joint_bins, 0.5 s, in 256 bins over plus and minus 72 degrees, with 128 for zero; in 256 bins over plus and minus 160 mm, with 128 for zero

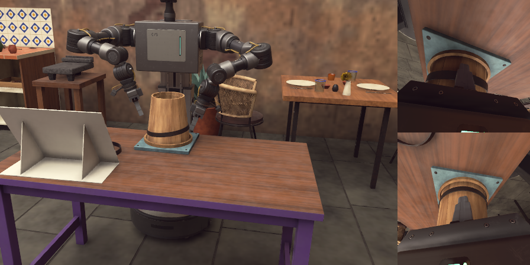R joints 91 19 -103 101 -57 4 61, 493 -38 888, -4 35 -94, -93 -35 -9, 0. L joints 83 46 -106 113 -52 -5 69, 464 207 822, 5 -37 -93, 99 12 0, 0. Torso joints 721. Base. Camera 2126 506 1380, -93 -15 -33, -16 99 2

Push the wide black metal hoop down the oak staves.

117 125 128 120 132 121 142 0 125 128 128 126 130 127 124 0 128 128 128 128
